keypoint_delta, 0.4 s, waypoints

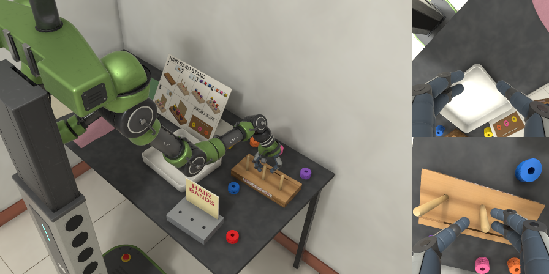R 246 1327 1211, -2 100 -1, -95 -1 33, 33, tips 0 -26 146, 12 24 147, -12 24 147. L -317 1221 1367, 0 100 0, -1 0 100, 50, tips 0 34 145, 12 -33 146, -12 -33 146. Base. Camera 2214, 0 69 73, 100 0 0

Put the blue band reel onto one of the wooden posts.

R489452496510499500494500506t500496500i500504500m500505500 L500500500500500496500500505t500500500i500500500m500500500 B500500500
